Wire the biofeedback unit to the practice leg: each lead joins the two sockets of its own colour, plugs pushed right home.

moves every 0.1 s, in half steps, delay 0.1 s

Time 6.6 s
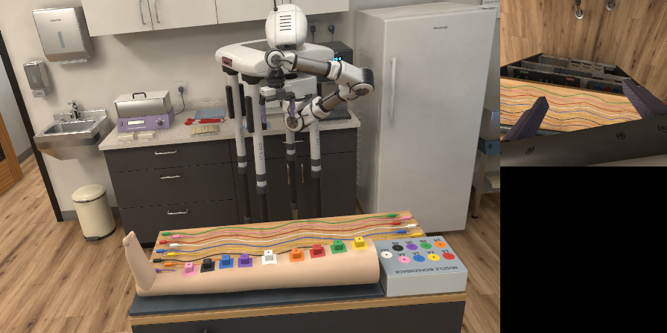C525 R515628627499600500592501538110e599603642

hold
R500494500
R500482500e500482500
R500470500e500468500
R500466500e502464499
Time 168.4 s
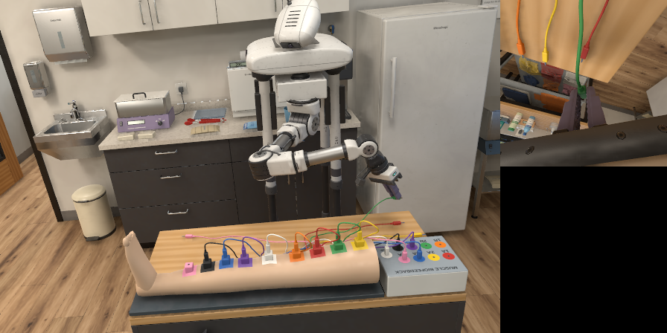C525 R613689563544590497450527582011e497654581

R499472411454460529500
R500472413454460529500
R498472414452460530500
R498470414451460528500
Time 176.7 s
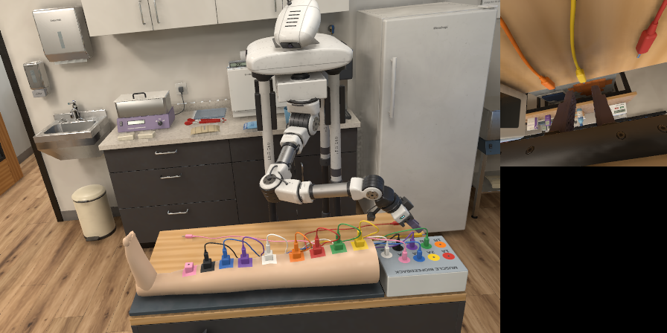C525 R624708541567574500500500600025e506679583

hold
hold
R498510501
R498518501
R498522501
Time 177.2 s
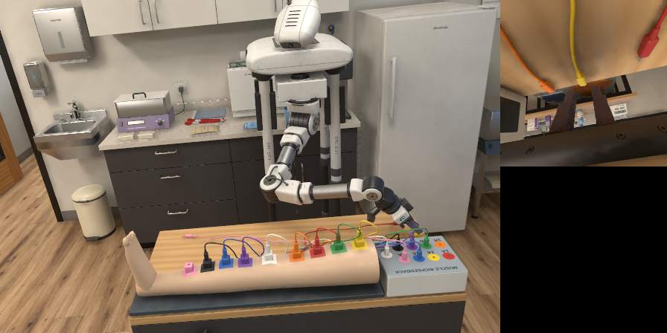C525 R624709542567574500500500600025e506680584

R500518500
R500516500
R500514500
R500510500
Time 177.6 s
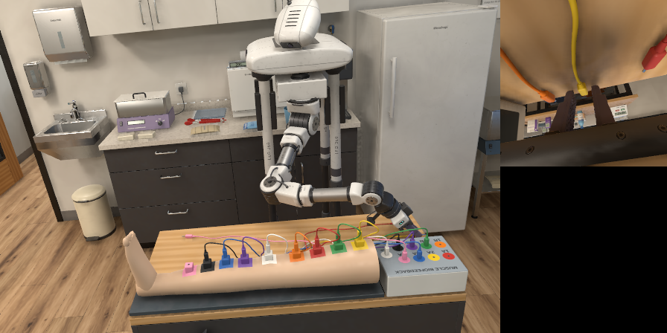C525 R624713542567574500500500600025e506682585

hold
hold
R500500500500500500475
hold
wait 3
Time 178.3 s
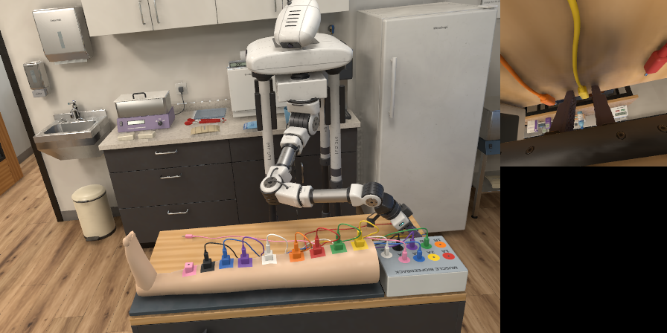C525 R624715542567574500500500600024e506682585

hold
hold
hold
R500478500497496504500
R500454500493492508500
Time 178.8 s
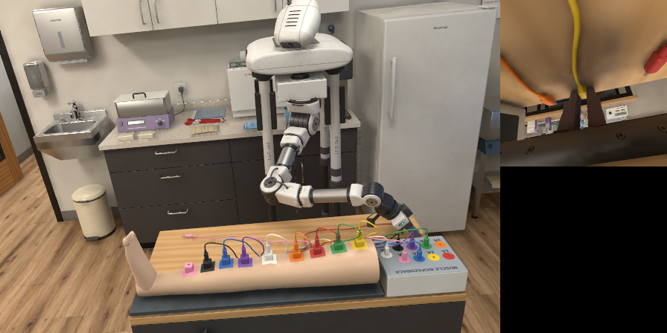C525 R624715542567574500500500600011e506682585

R498424496485486514500
R498408492478480519500
R493410477471470527500
R491424460466464535500
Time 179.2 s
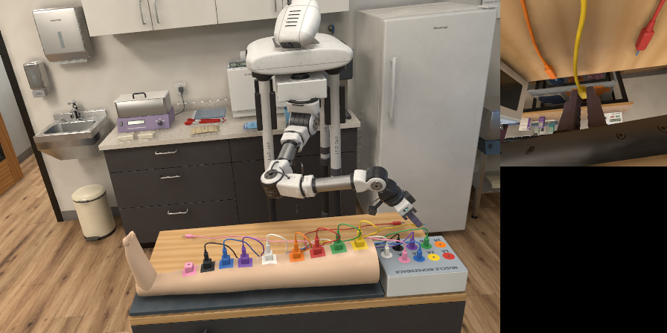C525 R624701541560580498490509599011e508670579

R490444447463462538500
R488458444461462539500
R487468442460462537500
R486470440460462537500
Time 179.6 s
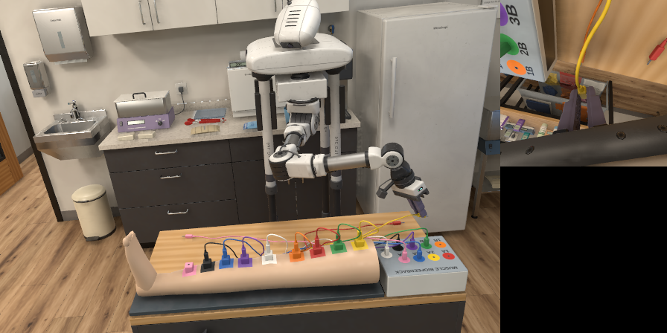C525 R622688531538592490460527588011e517650572

R485472438460462537500
R485472438460462537500
R486472440460462537500
R487472442460462537500
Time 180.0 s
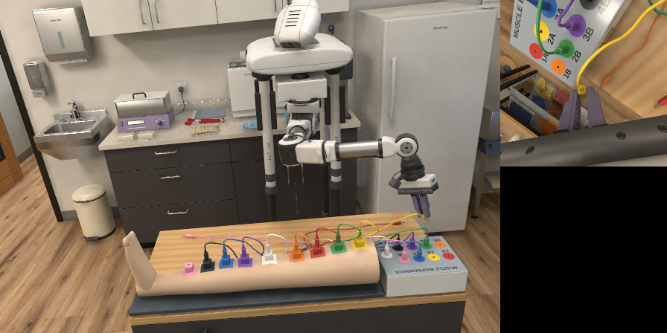C525 R619682518519594471431533564011e525637570

R484470441460462537500
R485470438460462537500
R484474436460462537500
R487482437460462537500
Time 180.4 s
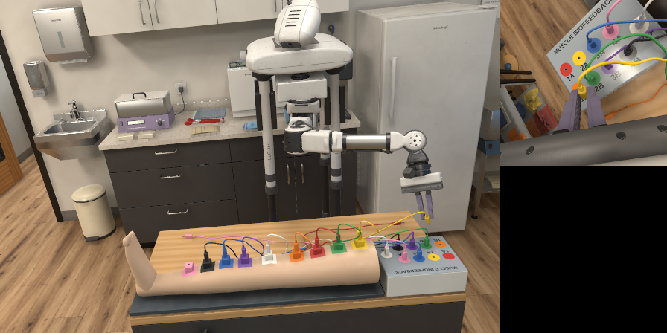C525 R616676508506588452411526537011e529628570

R490500434465466533500
R493522435469470528500
R496544446478480519500
R499556465487488511500
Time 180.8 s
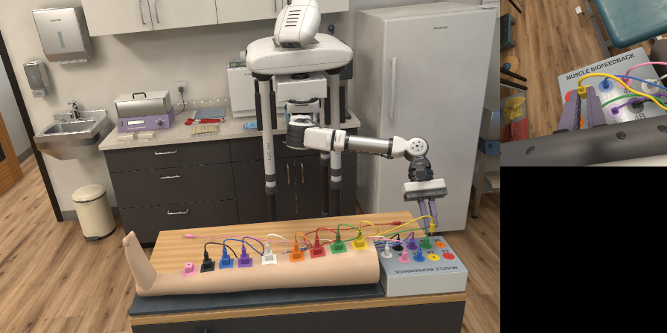C525 R614674494500573432401508508011e531625571

R500550482
R499538494498498501500
R500520500
hold
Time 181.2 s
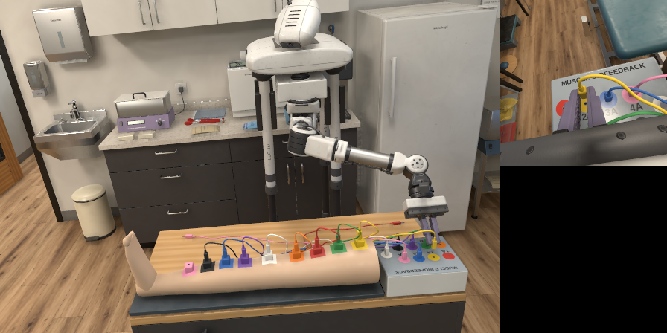C525 R613683487500567426400500500011e532631569

hold
R506506504
R510512506498500501500
R507518505
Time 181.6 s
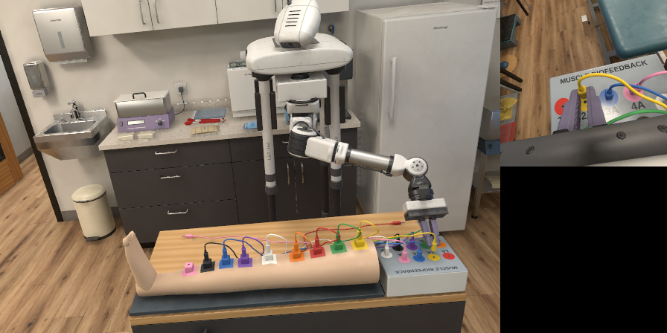C525 R614686488501567426400500500011e532631569

R504518503
R500522500
R500524500
R500520500503500501500
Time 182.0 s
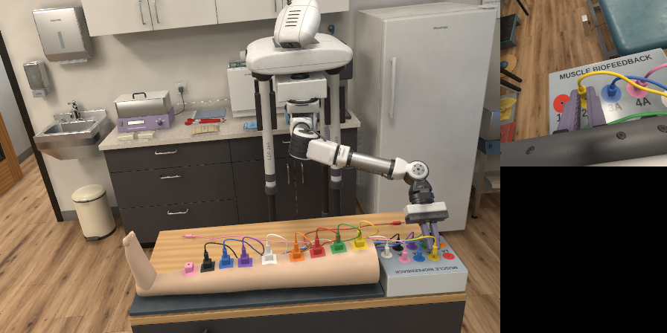C525 R615689488500566425400500499011e533633569

hold
hold
hold
R499520498
R500534496504500500500
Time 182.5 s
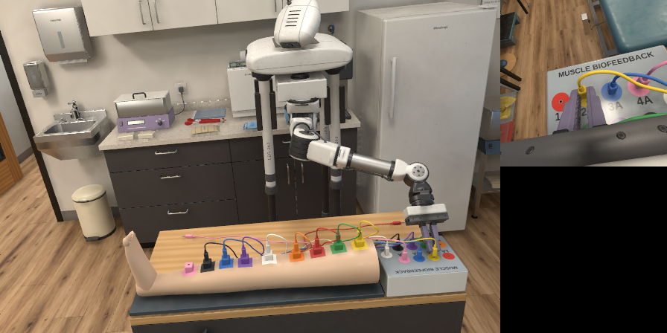C525 R615690489501567426400500499011e533634569

R499544494
R499550494507502501500
hold
R499542494
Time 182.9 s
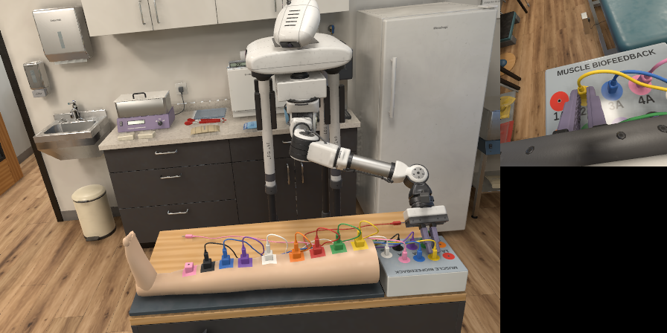C525 R615692489501567426400500499011e534636569

R498528496504500500500
R499512498502500499500
R499504498500500500500
R500500500
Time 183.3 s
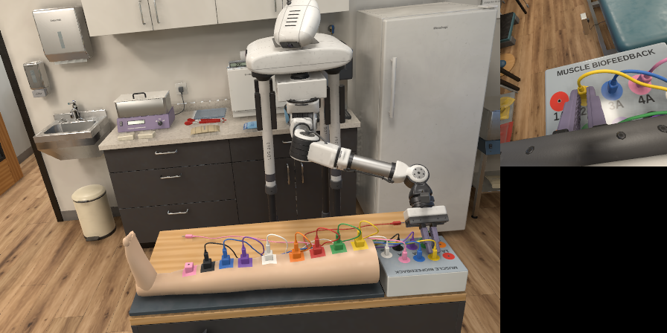C525 R615692489500567426400500500011e534635569

R500498500497500499500
hold
hold
R500498500498500501514
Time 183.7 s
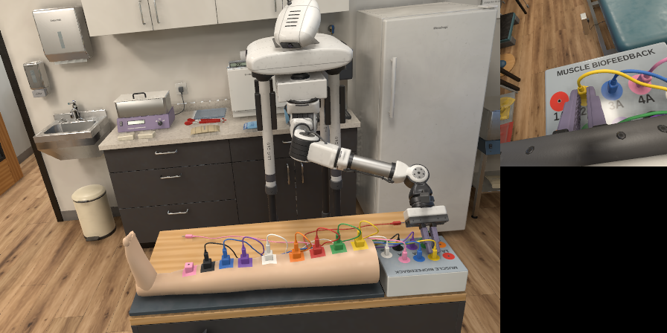C525 R615692489500567426400500500011e534635569

hold
R498500501
hold
hold
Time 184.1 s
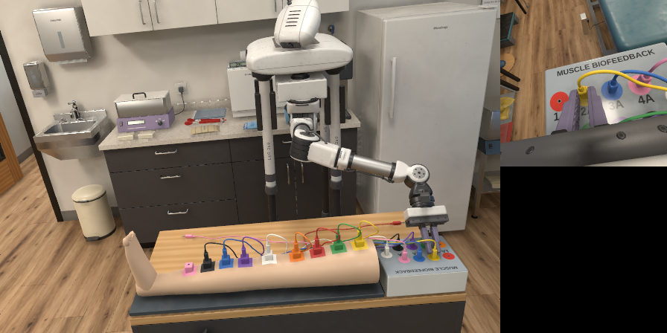C525 R615692489500567426400500500021e534635569

hold
hold
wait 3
R501498502
R501484515
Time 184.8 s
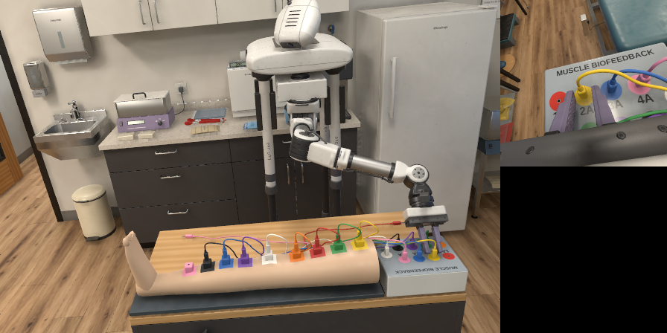C525 R614692489500567425400499500025e534635569

R501468533501500497500
R500450555507506492500
R501442571514514484500
R503450570524524472500e479474508
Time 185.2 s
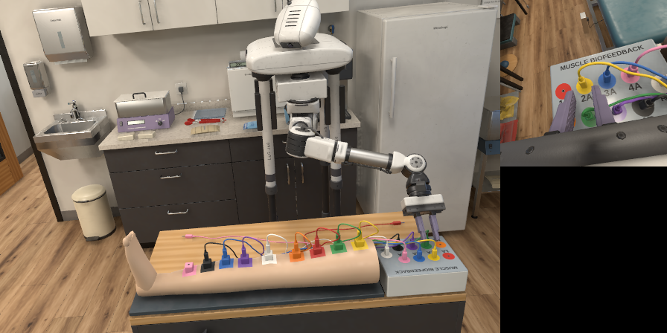C525 R615685497500569427400503503025e531631569

R506462562533532464500
R506472553538536459500
R507476550539536457500
R507480546537536457500
